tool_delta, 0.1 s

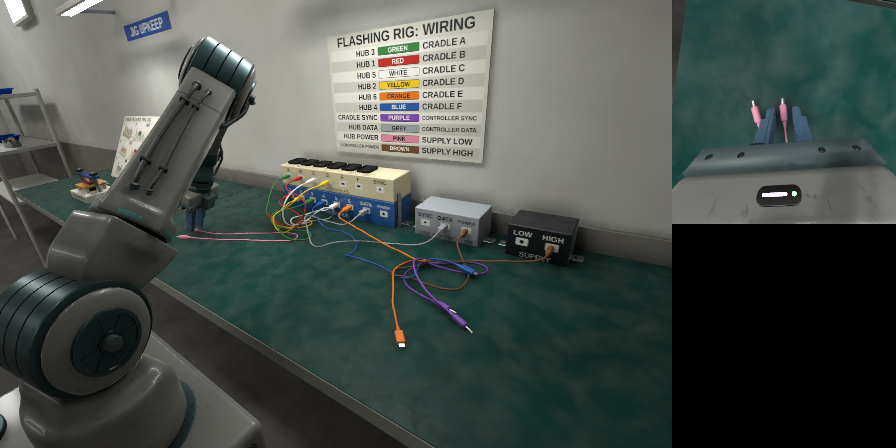R -425 357 894, -38 91 17, 39 0 92, 24. Base. Camera 382, -4 40 92, 100 9 0

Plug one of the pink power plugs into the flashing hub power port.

R498500506500500500500 B500500500
